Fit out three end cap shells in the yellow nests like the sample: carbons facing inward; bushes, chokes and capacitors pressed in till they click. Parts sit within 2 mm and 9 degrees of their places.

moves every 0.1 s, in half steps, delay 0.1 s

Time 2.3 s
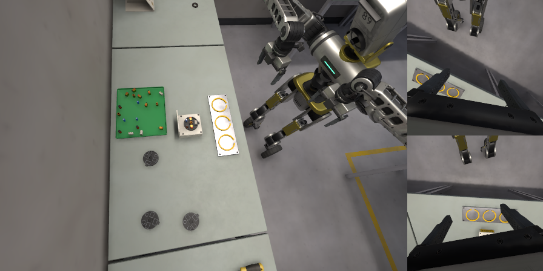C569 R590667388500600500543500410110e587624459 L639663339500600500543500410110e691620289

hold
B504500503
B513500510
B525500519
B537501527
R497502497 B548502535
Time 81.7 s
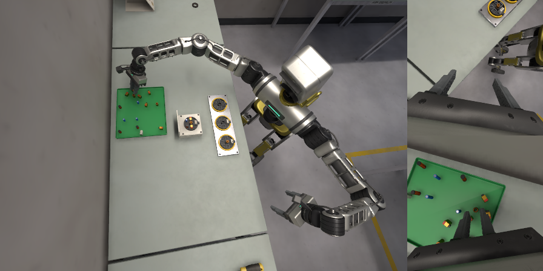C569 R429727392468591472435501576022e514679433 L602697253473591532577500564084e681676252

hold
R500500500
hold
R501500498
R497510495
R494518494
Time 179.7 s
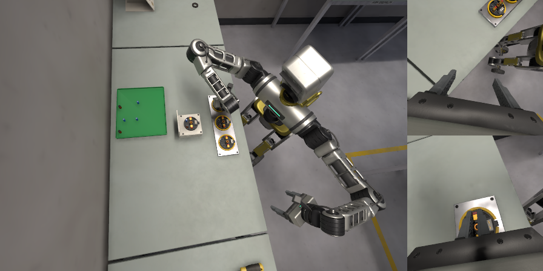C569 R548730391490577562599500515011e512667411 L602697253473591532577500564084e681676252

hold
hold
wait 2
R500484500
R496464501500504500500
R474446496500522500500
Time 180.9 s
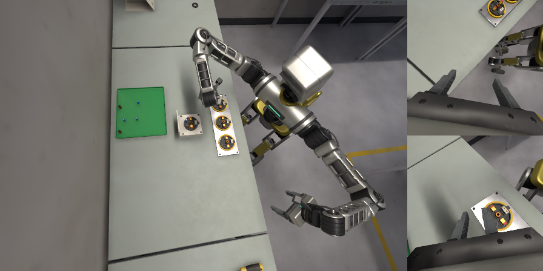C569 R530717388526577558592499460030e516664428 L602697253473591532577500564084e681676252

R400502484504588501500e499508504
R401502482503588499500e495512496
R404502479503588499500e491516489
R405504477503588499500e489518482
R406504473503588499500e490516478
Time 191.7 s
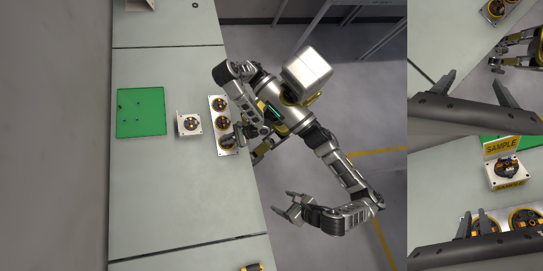C569 R545715324429570490485500599030e534641375 L602697253473591532577500564084e681676252

R389450539e445496623
R384466542501500498500e451514619
R382480543501500498500e457526612
R378490544501500498500e465536606
R378496544501500498500e474540597
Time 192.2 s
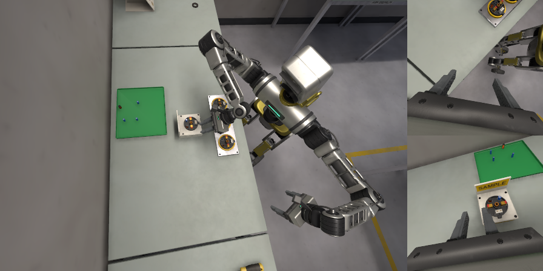C569 R513705336431572489484500599030e522646408 L602697253473591532577500564084e681676252

R378498542501500498500e482540586
R378500542501498498500e487542576
R378500544501498498500e491542562
R378500544501500498500e495536549
R378500542501500498500e495534536
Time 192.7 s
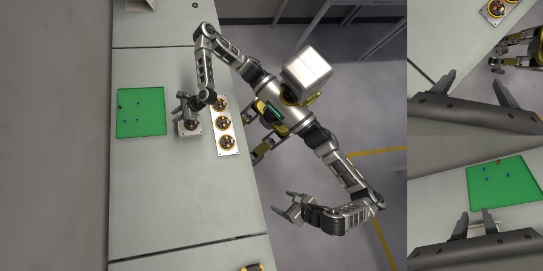C569 R479704348434574489483500599030e518657427 L602697253473591532577500564084e681676252

R378500542e490542526
R378500542501500498500
R378506542501500498500
R379512540499498497500
R381522540
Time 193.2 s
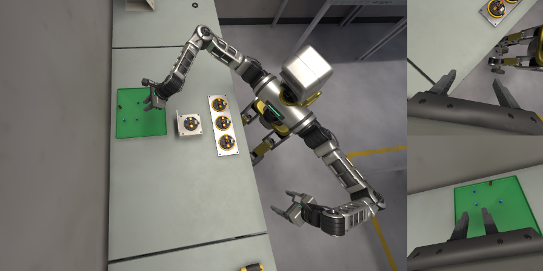C569 R446706361436576489483500599030e516666429 L602697253473591532577500564084e681676252

R384534537501498498500
R393552534
R408566528500500500500
R433570519
R458566508
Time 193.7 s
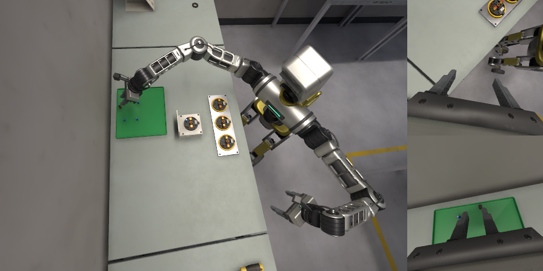C569 R417719372438578489482499598030e510675418 L602697253473591532577500564084e681676252

R481550500
R495532496
R499516497498500499500
hold
hold
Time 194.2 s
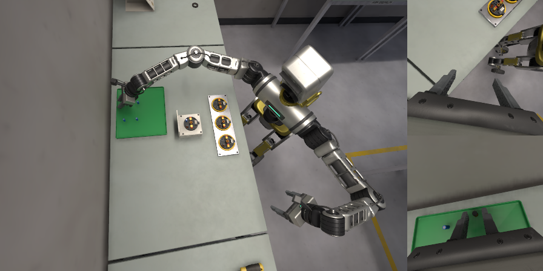C569 R413729373438578489482500598030e509680415 L602697253473591532577500564084e681676252

hold
R497508495
R494518494
R491522495
R492518498
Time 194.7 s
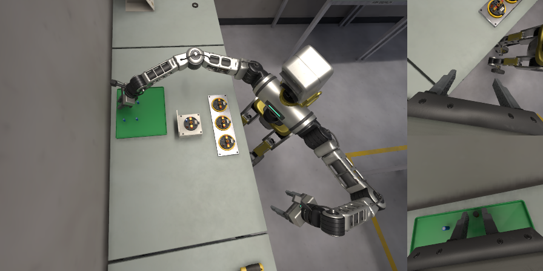C569 R412731372438578488482500598030e509682413 L602697253473591532577500564084e681676252

R494510498
hold
hold
R500500500502500501470
hold
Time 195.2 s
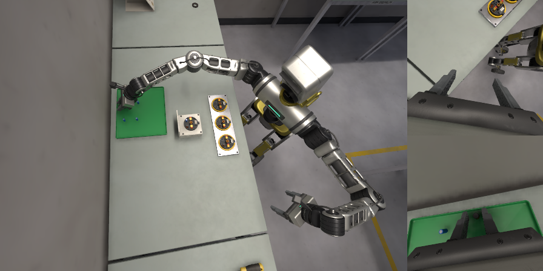C569 R411733372438578489482500598030e509683411 L602697253473591532577500564084e681676252

R500500500500500500500
hold
hold
hold
hold
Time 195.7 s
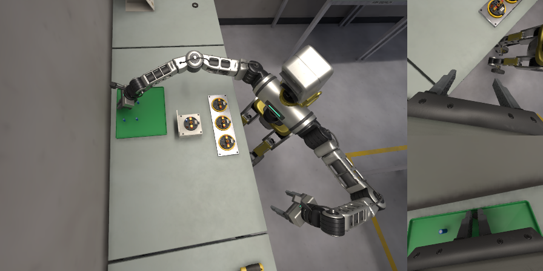C569 R411733372438578489482500598011e509683411 L602697253473591532577500564084e681676252

hold
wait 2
R500484500
R502464501500498500500
R515436500500490500500
R533420502500478500500e514456557
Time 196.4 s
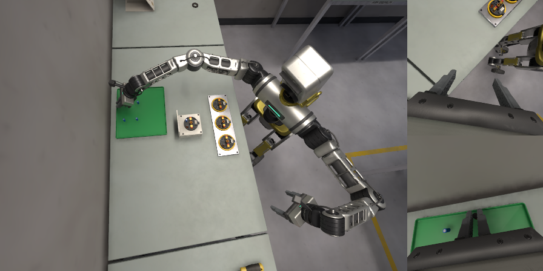C569 R412726372438578487479500598011e509679414 L602697253473591532577500564084e681676252

R565430506500456500500
R594454506501438498500
R613478508499426497500
R622494506499418497500
R625500508500414500500
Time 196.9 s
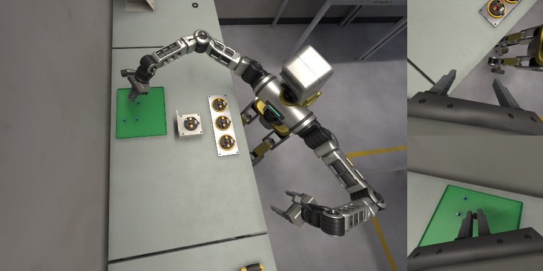C569 R438714373456578455428500570011e519678443 L602697253473591532577500564084e681676252

R628500506500412500500
R630502507501414498500
R627502508501414498500
R627502508501412498500
R627502508501412498500
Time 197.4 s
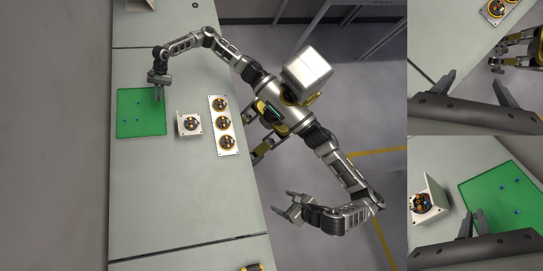C569 R473714375502578437400499495011e526684455 L602697253473591532577500564084e681676252

R627500508501414498500
R629502509501414498500
R630502507501414498500
R627500508501414496500e493488487
R627500508501414496500
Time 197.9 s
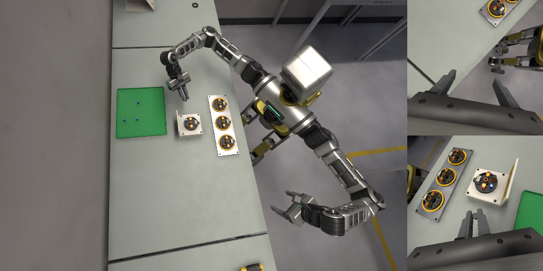C569 R509714377547578459435500424011e527684455 L602697253473591532577500564084e681675252

R627500508501414498500
R625504508501416498500
R619508508501418498500
R596524507501434498500
R568540504501454498500e483490474
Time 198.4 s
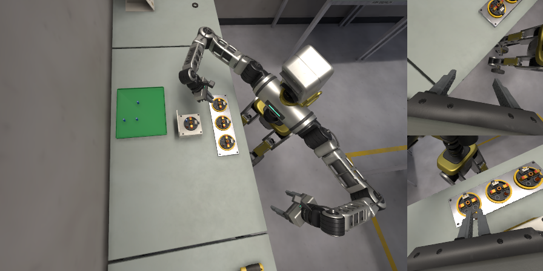C569 R540717379562578502504500400011e521681448 L602697253473591532577500564084e681675252

R537542503501476498500
R513530500500490500500
R503518499
hold
hold
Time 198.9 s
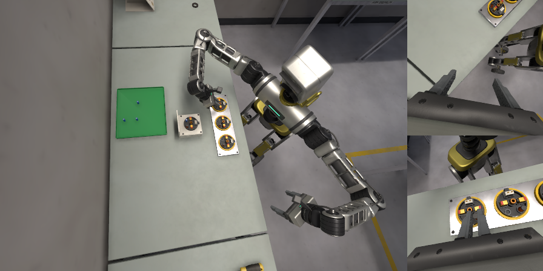C569 R545724379562578510516500401011e520681445 L602697253473591532577500564084e681676252

R500506500
R500514500
R500520500
R500524500
R501522498
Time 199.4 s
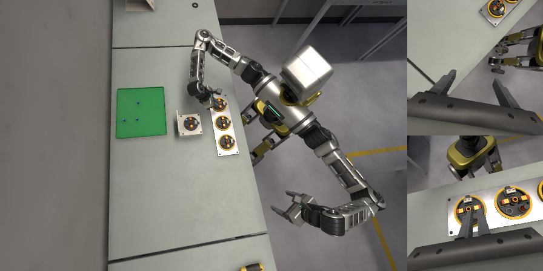C569 R545728379562578510515500401011e519682445 L602697253473591532577500564084e681676252

R500518500
R500510500
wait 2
R500504500
R500508500
R500512500
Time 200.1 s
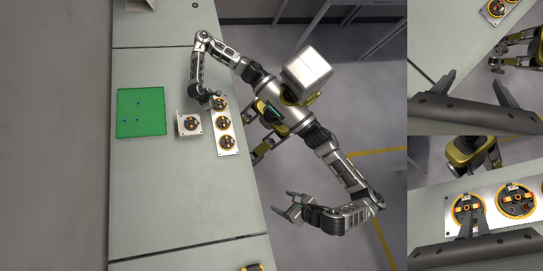C569 R545730379562578510515500401011e519683445 L602697253473591532577500564084e681675252

R500516500
hold
hold
hold
R499506502499502502500
R499500502
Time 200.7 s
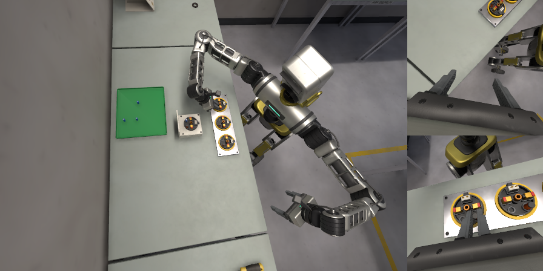C569 R546731379563577510515500401011e519683445 L602697253473591532577500564084e681676252

R499498502
R499498502500500500510
R500500500500500500506
hold
R500500500
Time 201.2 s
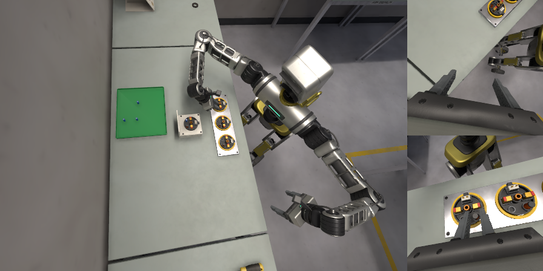C569 R545731379562578509515500401017e520683445 L602697253473591532577500564084e681676252

hold
hold
R500484500
R499464497500502500500
R493436489500512500500
R484416478499524502510
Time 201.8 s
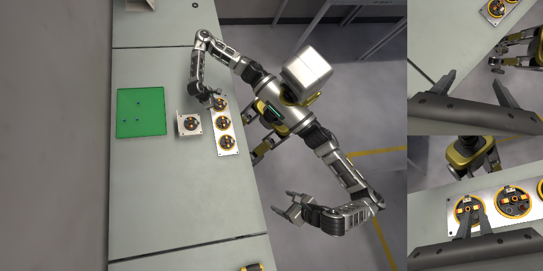C569 R545723378562578507511500401017e520681446 L602697253473591532577500564084e681676252

R465416458501548504500
R445426441502568507500e505476504
R425452437502578507500
R410476440502582507500
R396492451504584508500
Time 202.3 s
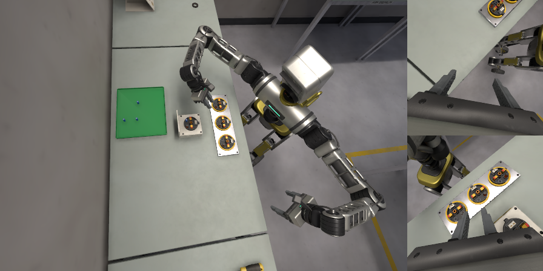C569 R528706364550582472450501413027e521677446 L602697253473591532577500564084e681676252

R387498461504584508500
R382502470505584506500
R378504481507582504500e499490496
R375504491509580505500e497486491
R374500501509580505500e495486488
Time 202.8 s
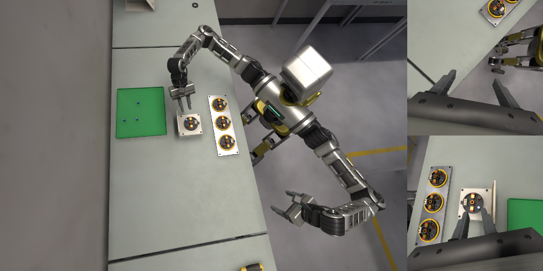C569 R495706357514586451404501474027e521675445 L602697253473591532577500564084e681676252

R375502511508582502500e494486486
R379502519508584500500
R385504527509584499500
R389502533509584499500
R398504537509584499500
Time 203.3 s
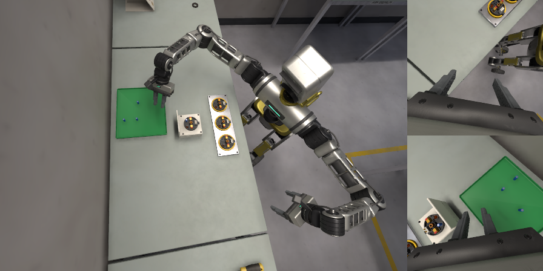C569 R463706363479590461414501551027e518671439 L602697253473591532577500564084e681675252

R410504541509584497500
R421504545508584494500e489474455
R430506543506584494500
R441512540504584493500
R453528538504584493500
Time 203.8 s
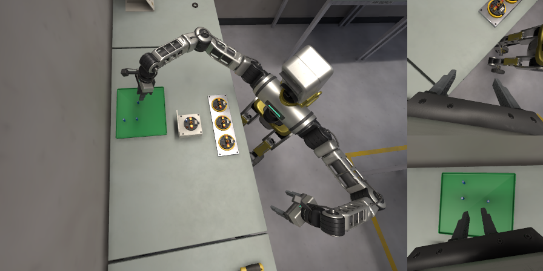C569 R442707374465593491477501597027e515666427 L602697253473591532577500564084e681676252

R462554534502580492500
R473576525500572494500
R484582518501550496500
R491574508501528498500
R497552503500512500500
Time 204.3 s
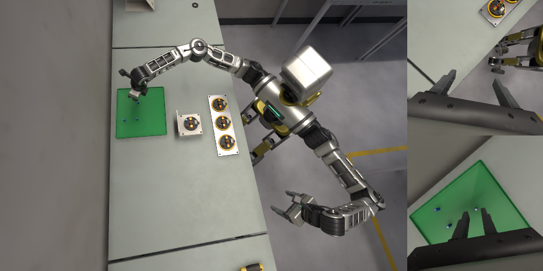C569 R435725381471595510532500595027e511672416 L602697253473591532577500564084e681676252

R500532500500504500500
R500514500
hold
hold
R498510499
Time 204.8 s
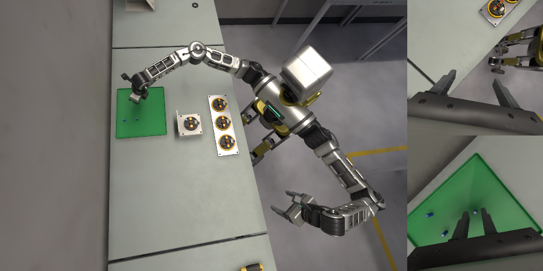C569 R435730381471595511534500594027e510674416 L602697253473591532577500564084e681676252

R496520499
R496520501
R496516501
R496510501
R498506499
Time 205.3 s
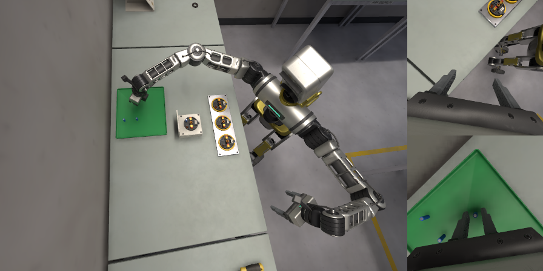C569 R434734381471595511534500594027e510676415 L602697253473591532577500564084e681676252

hold
hold
R500500500500500500473
hold
hold
